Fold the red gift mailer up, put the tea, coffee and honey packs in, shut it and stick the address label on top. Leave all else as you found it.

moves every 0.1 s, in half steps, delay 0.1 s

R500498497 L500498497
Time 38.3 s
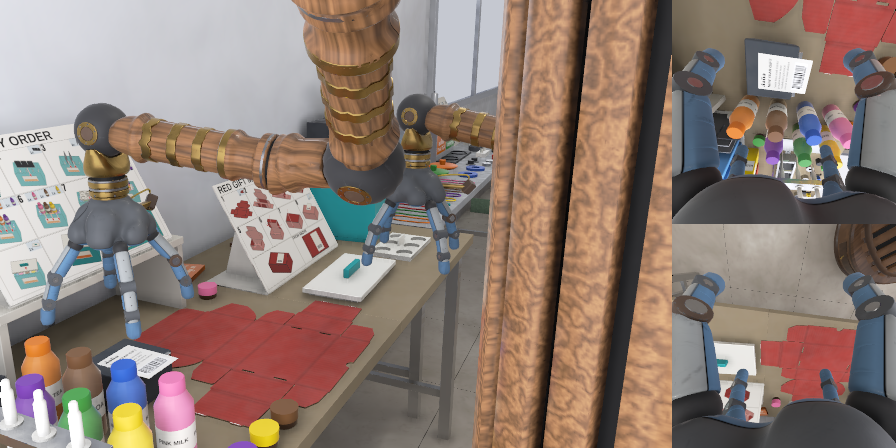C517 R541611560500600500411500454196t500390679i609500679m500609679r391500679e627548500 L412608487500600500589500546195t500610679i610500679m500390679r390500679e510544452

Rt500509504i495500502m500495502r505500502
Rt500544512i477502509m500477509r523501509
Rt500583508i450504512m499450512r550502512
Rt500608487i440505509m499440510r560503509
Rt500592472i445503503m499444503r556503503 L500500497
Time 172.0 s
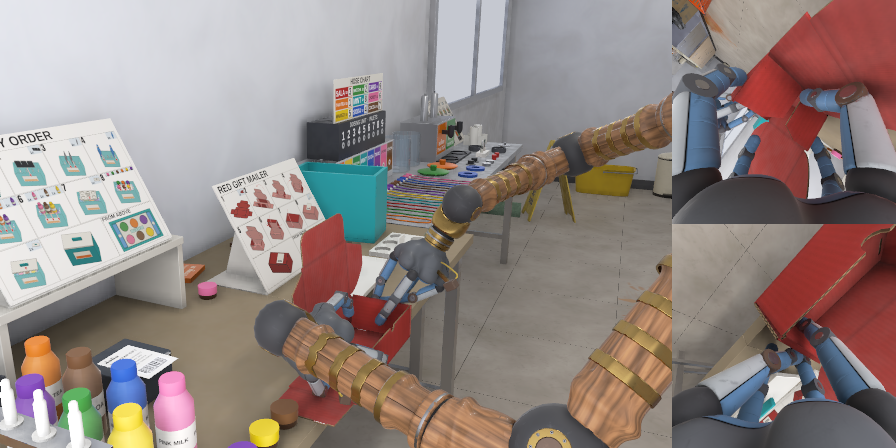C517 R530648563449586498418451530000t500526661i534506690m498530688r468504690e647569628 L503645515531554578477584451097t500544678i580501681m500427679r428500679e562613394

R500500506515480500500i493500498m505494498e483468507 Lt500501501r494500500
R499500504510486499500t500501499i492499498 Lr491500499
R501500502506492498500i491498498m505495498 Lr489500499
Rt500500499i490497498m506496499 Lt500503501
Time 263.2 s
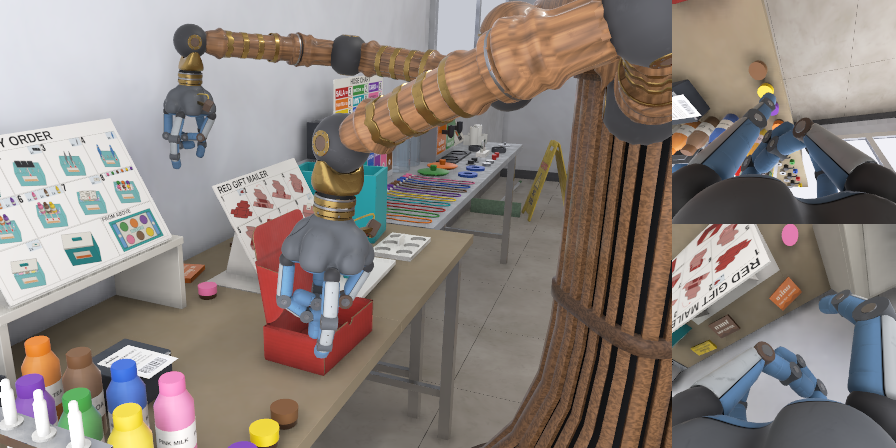C517 R406577644492600501402492517000t500535617i575500679m500495640r425500679e510515679 L494609461488599498598512512000t500466617i530500690m500505641r453500679e577497401

Lt500500505m500507490
Lt500501504
R504498499500500502500 Lt500501503
hold
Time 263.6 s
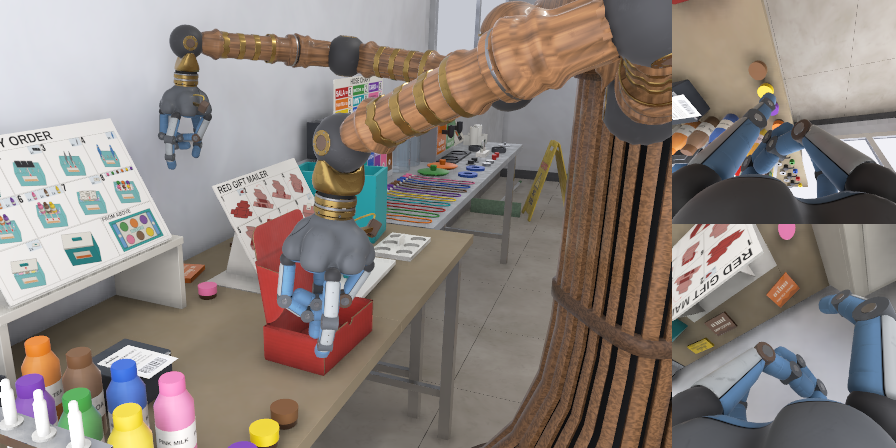C517 R405577644491600502402490517000t500535617i575500679m500495641r425500679e510515679 L495608461488599498598512512000t500465616i530500690m500505641r453500679e577497401

R502500500m500496494 Lt500500504
R496532499500506500500 Lt500500505m500507491
R488572498500512500500t500500503 Lt500500506
R484596499500516500500m500496495e478552475
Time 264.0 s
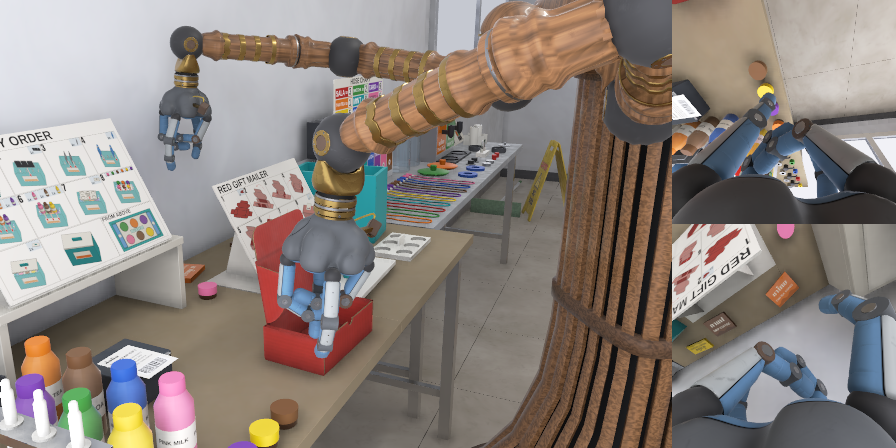C517 R404582644490600502403490520000t500535616i575500679m500496640r425500679e509520677 L495608461488599498598512512000t500465616i530500690m500506640r453500679e577497401

R482600499500518502500e480550475
R488598498500514502500t500499505m500496495e484552478
R494598501e484556478 Lt500501504
R498598502e489558481 Lt500501503
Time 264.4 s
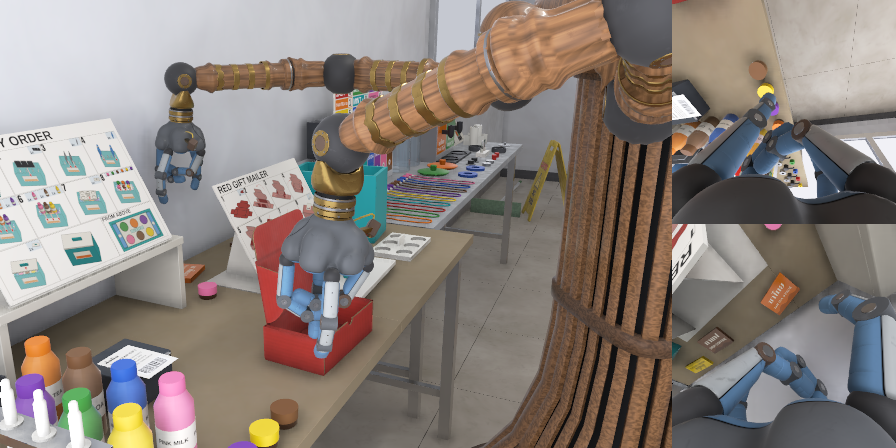C517 R400604644491600503405491530000t500535616i575500679m500496640r425500679e506531674 L494609461488599498598512512000t500465616i530500690m500506640r453500679e577497401

R499598504500498502500e491558481
R503596504500494502500t500499504e493556483 Lt500500504m500507491
R503592504500490502500t500500503e499552484 Lt500500505
R504580501500486502500m500496495 Lt500500506m500507490
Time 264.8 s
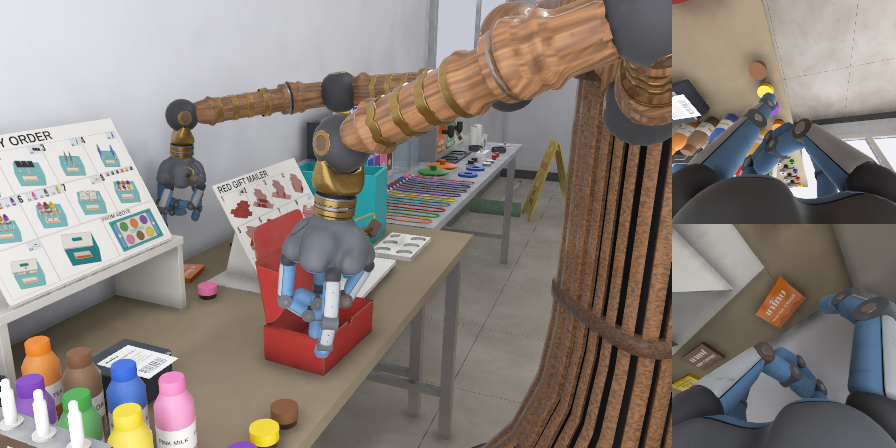C517 R399626645491600503404490528000t500535616i575500679m500496640r425500679e506542672 L495608461488599498598512512000t500466616i530500690m500506639r453500679e577497401

R506568499500482502500t500499506
R506546499500484502500
R504528499500490500500
R504510499t500499505 Lt500501504m500507490
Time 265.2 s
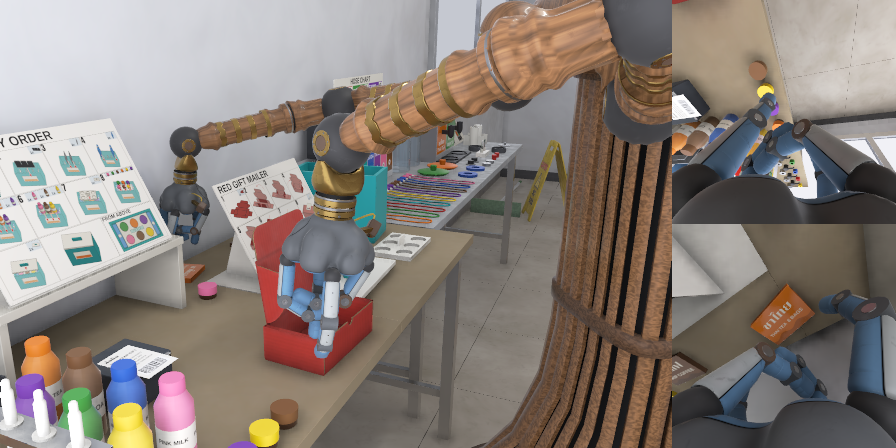C517 R400640645490599502402490517000t500535616i575500679m500496640r425500679e506549670 L495609461488599498598512512000t500465616i530500690m500506640r453500679e577497401

Rt500499504
R502496500t500500504
hold
R502498500t500499506 Lt500500505
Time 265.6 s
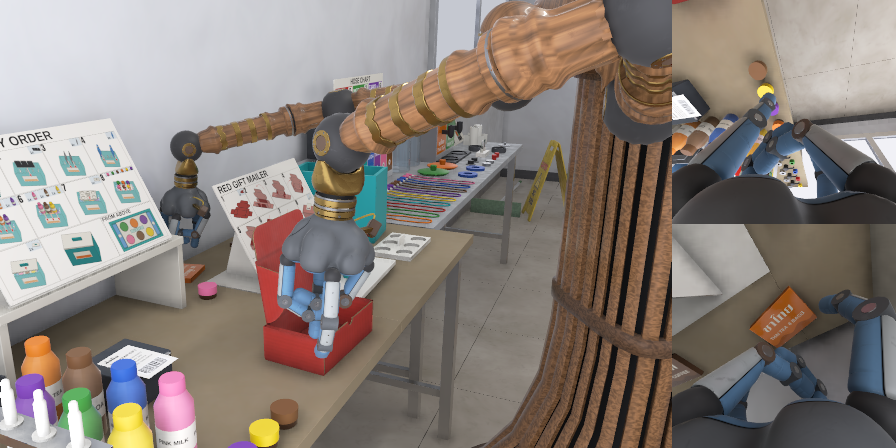C517 R400641645490600502402490516000t500535616i575500679m500496640r425500679e506549670 L495609461488599498598512512000t500466616i530500690m500506639r453500679e577497401

Lt500500506
R502510500
R504538499
R504558497t500499504e491530471
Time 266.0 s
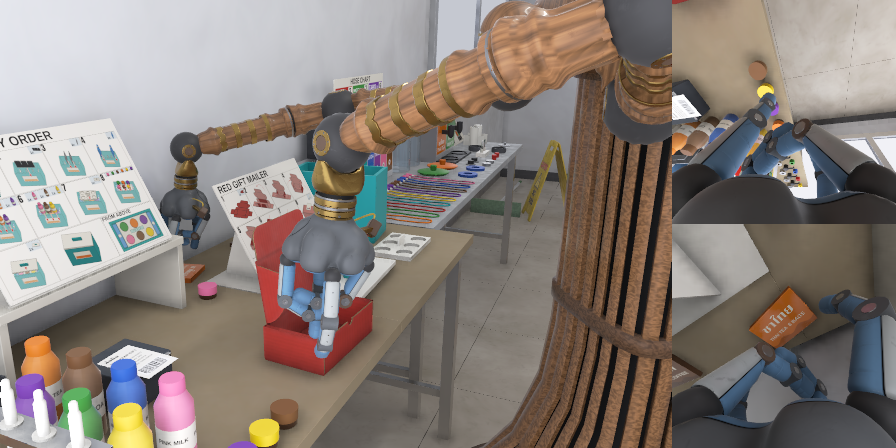C517 R400644644490600502402490516000t500535616i575500679m500496640r425500679e506552669 L495608461488599498598512512000t500465616i530500690m500506640r453500679e577497401

R504552499 Lt500501504
R502530500500498502500
R504512499t500499506
hold
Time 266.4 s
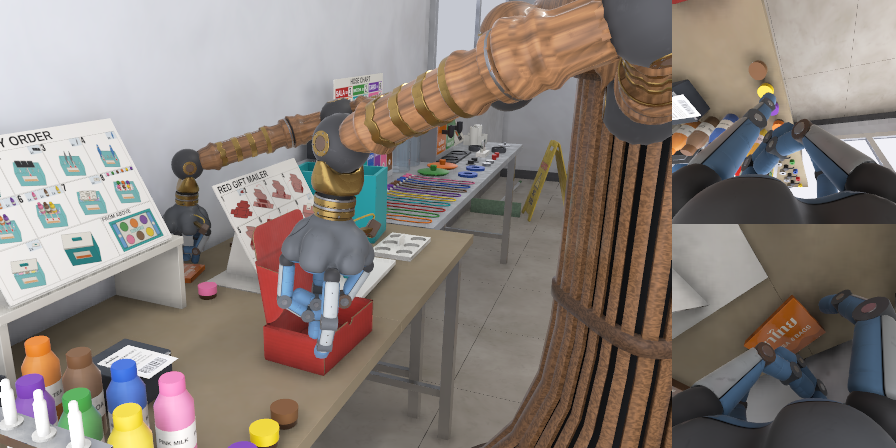C517 R400653644490599502402490515000t500535616i575500679m500496640r425500679e506555667 L494609461488599498598512512000t500466615i530500690m500506639r453500679e577497401

Lt500500506
hold
Rt500499504
hold
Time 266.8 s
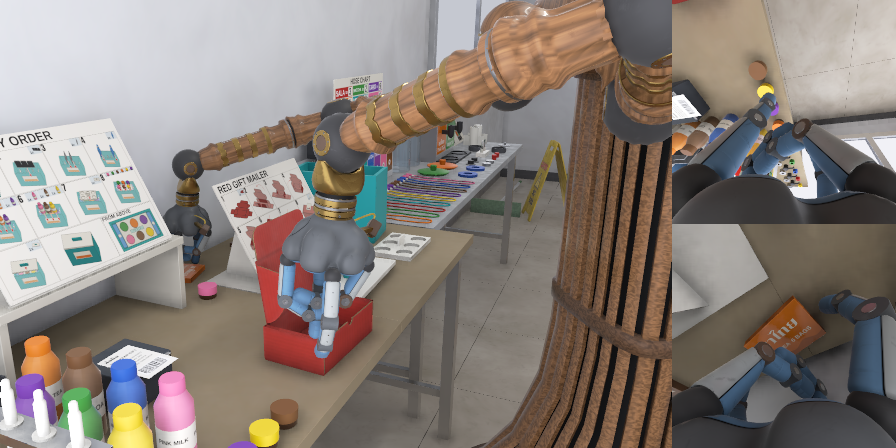C517 R400653644490599502402490515000t500535616i575500679m500495639r425500679e506555667 L495609461488599498598512512000t500465615i530500690m500507639r453500679e577497401

R502496498
Rt500499506 Lt500501505
Lt500501504
hold
Lt500501505
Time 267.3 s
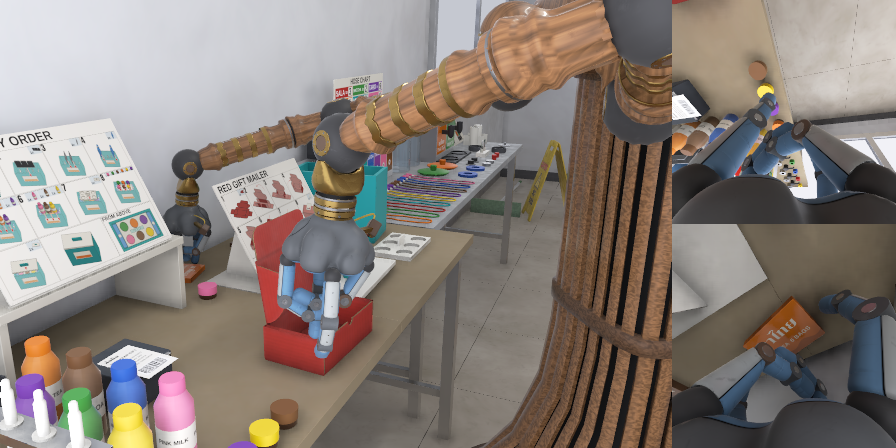C517 R400652644490599502402490515000t500535616i575500679m500495640r425500679e506555667 L495609461488599498598512512000t500465615i530500690m500506640r453500679e577497401

Rt500499504i493500500r507500500 Lm500507490
Ri494500500 Lt500500506
Ri494500500
Rt500499506i495500501r505500501
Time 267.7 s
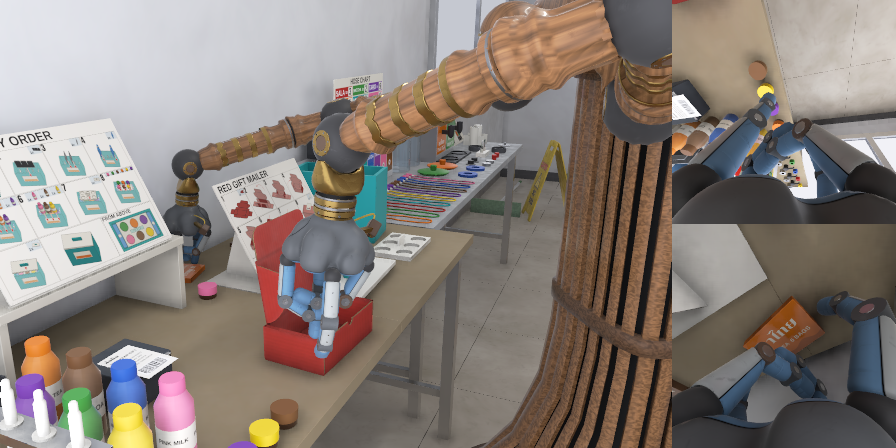C517 R400652644490599502402490515000t500535616i570500679m500495640r431500679e506555667 L495609461488599498598512512000t500465615i530500690m500507639r453500679e577497401

Ri495500501r505500501
Ri495500501r505500501 Lt500501505
Ri494500500r506500500 Lt500501504
Rt500499504i494500500r506500500
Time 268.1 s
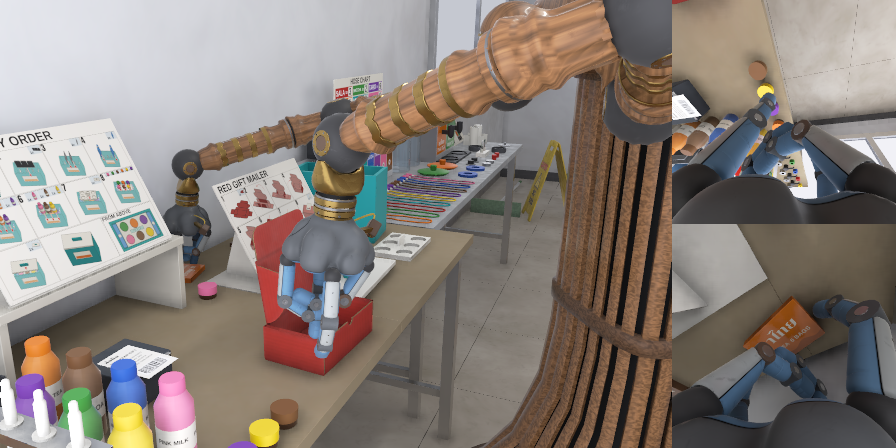C517 R400652644490599502402490515000t500535616i565500680m500495640r436500680e506555667 L495609461488599498598512512000t500465616i530500690m500506640r453500679e577497401

Ri494500500r506500500 Lt500501505
Ri494500500r506500500 Lt500500506
Rt500499506r506500500 Lm500507490
hold
Rr506500499
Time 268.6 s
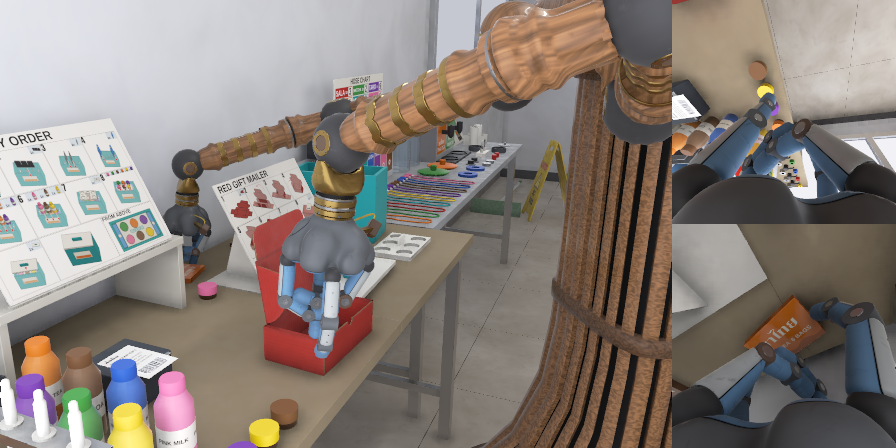C517 R400652644490599502402490515000t500535616i561500680m500495640r440500681e506555667 L495609461488599498598512512000t500465615i530500690m500507639r453500679e577497401

R502496500
R502468500500502500500t500499504 Lt500501505
R502430500500504500500i494500499r505500499 Lt500501504m500507490
R502402500500510500500e494450511
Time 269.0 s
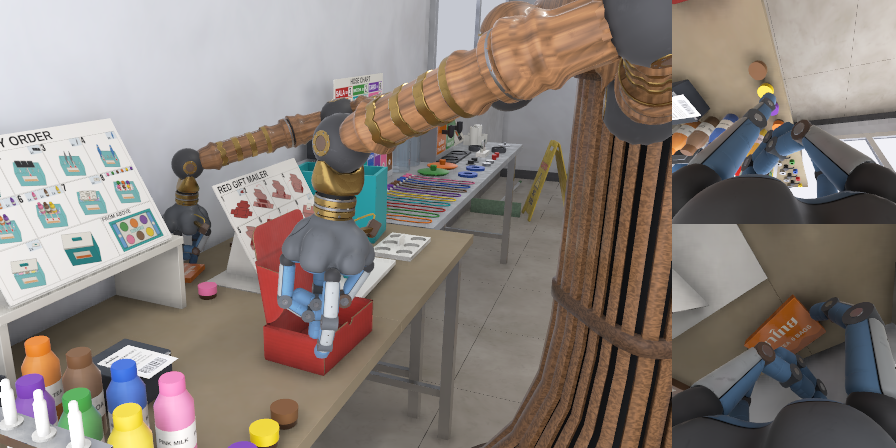C517 R400648644490599502402490516000t500535615i561500680m500495640r441500680e506552669 L494609461488599498598512512000t500465615i530500690m500506640r453500679e577497401

R500394498500516500500e493446505 Lt500501505
R500392498500518500500e494446503 Lt500500506m500507490
R503392495500516498500e494448499
R506394497500510498500e491448497
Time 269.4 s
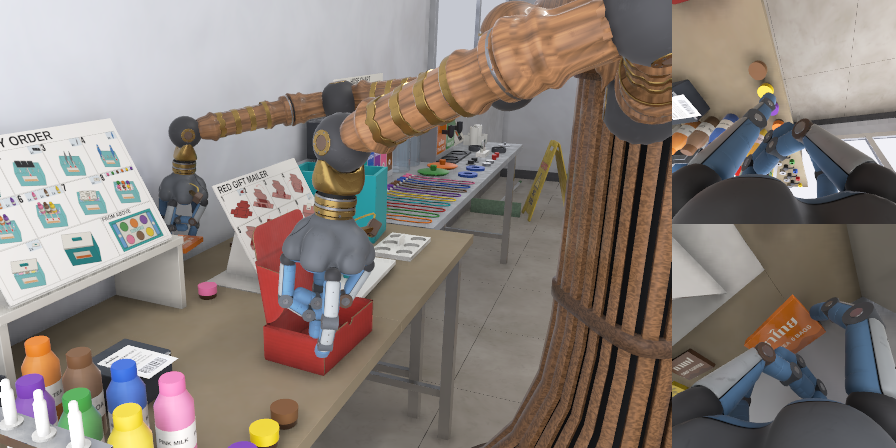C517 R399626644490599503404489527000t500535616i561500680m500495640r441500680e506539673 L495609461488599498598512512000t500465615i530500690m500507639r453500679e577497401

R508394499e496446501
R510392498500502500500e496446501
R510392498e500446498 Lt500501505
R514394496500502498500 Lt500501504
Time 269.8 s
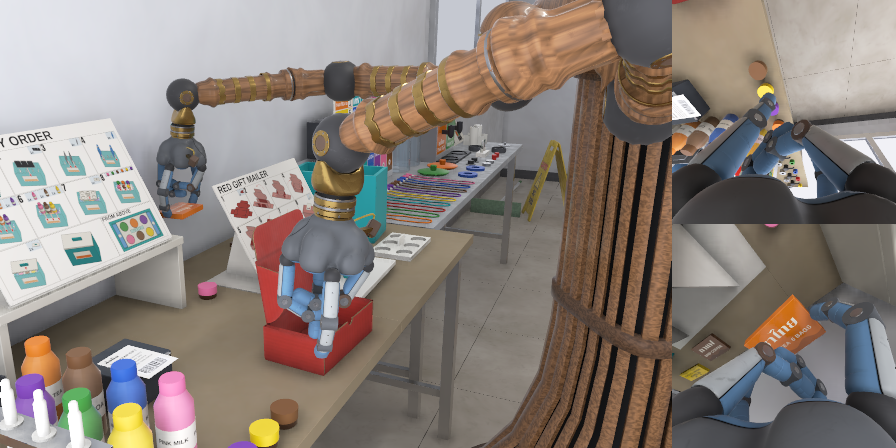C517 R401603643490599504405489530000t500535616i561500680m500495640r441500680e507526676 L495609461488599498598512512000t500465616i530500690m500506640r453500679e578497401

R517394493500502498500
R534406483500504500500 Lt500501505
R556424473e518456522 Lt500500506
R575448462500504498500 Lt500500507m500507490
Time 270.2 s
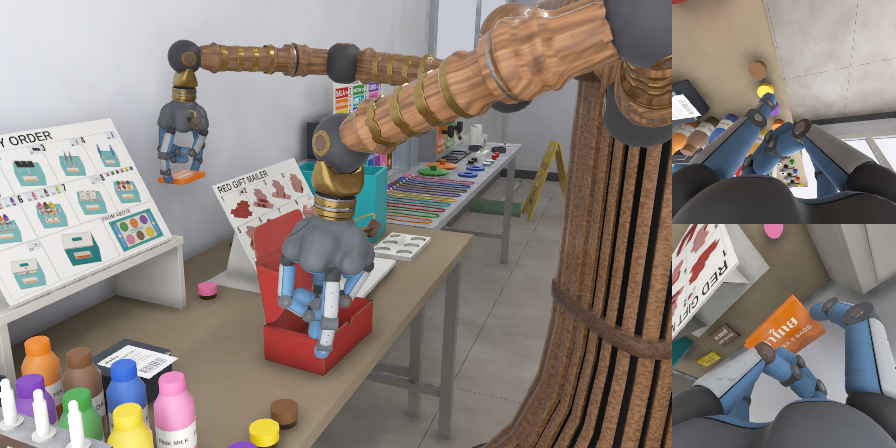C517 R406582640490599504406489532000t500535615i561500680m500495639r441500680e511516680 L494609461488599499598512512000t500466615i530500690m500507639r453500679e578497401

R588472454500504498500
R593492447498504498500e525496532
R591496445498504498500e522494527
R590498443500504498500e517492518 Lt500501505
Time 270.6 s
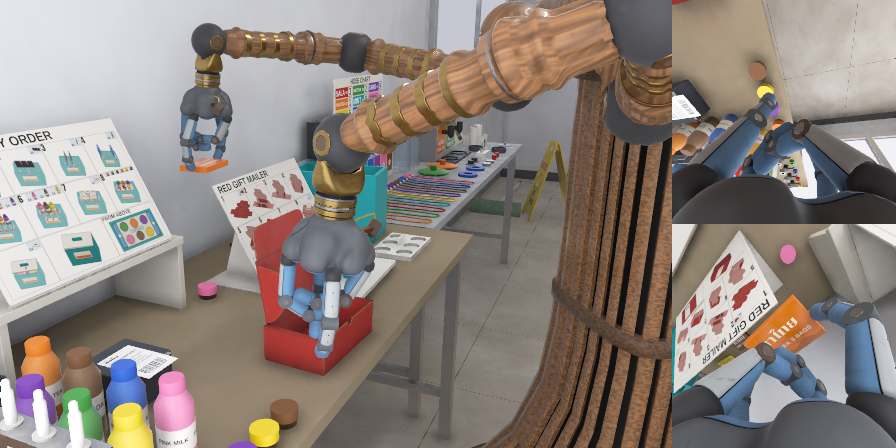C517 R425576630489599504407489535000t500535616i561500680m500495640r441500680e518512689 L495608461488599499598512512000t500465616i530500690m500507640r453500679e577497401

R589500437500504498500e512496512 Lt500501504
R585502432498504498500e502496502
R580502427497504496500 Lt500501505
R577504425497504496500 Lt500500506
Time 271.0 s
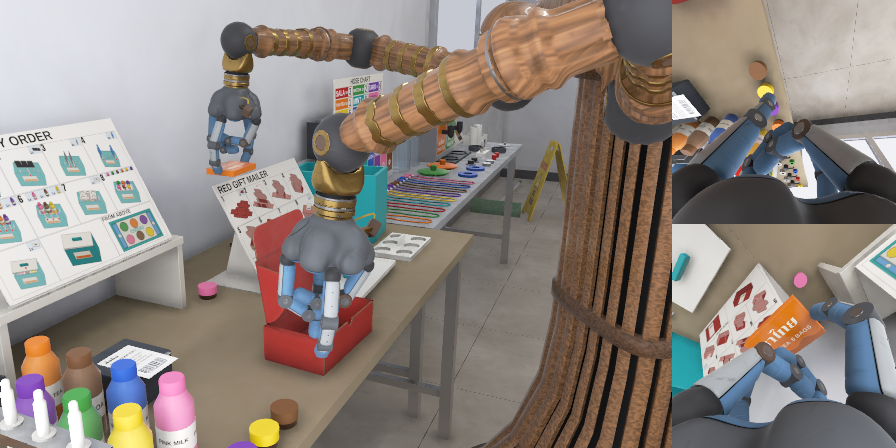C517 R443576617489599505408488538000t500535615i561500680m500495639r441500680e521510691 L495608461488599498598512512000t500465615i530500690m500507639r453500679e577497401

R577502423498504498500e485496482 Lt500500507
R577502423500504498500e480492475
R577502423500504498500e477492471 Lm500507490
R577502423498504498500e475496468
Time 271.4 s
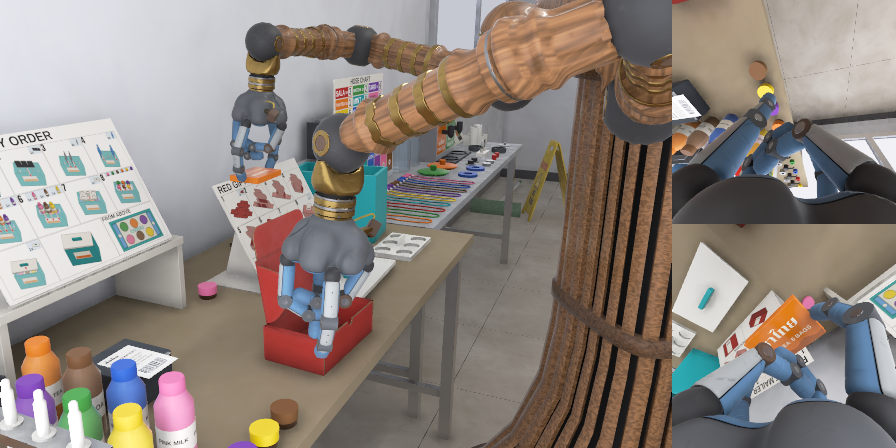C517 R459577601490599505410489541000t500535615i561500680m500495640r441500680e518508687 L495609461488599498598512512000t500465615i530500690m500507639r453500679e577497401

R575500423498504498500e472496464 Lt500501505
R575500423500504498500e469496460 Lt500501504
R575502423500504498500e466496453
R573506422498504498500e465496447 Lt500501505
